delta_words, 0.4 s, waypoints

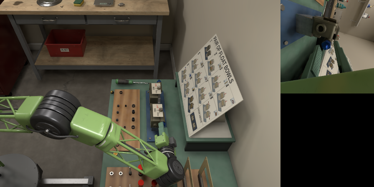R 111 871 579, -2 16 99, -49 -86 13, 33. Base. Camera 1866, 1 75 67, 100 -1 0

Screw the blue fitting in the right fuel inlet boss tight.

R down 3 away 13 tipaway 4 B500500500
